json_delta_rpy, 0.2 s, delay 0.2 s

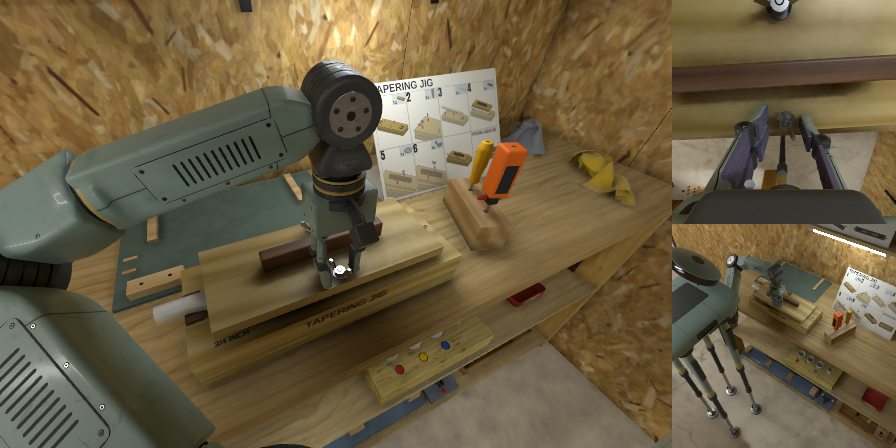R 502 -165 130, 0 0 -100, -5 -100 0, 40. Base. Camera 233 -35 476, 68 -32 -66, -42 -91 0

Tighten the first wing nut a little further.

{"arm": {"position": {"x": 0.3, "y": -0.7, "z": 16.0}, "rotation": {"roll": 0.0, "pitch": 0.0, "yaw": 1.0}}}
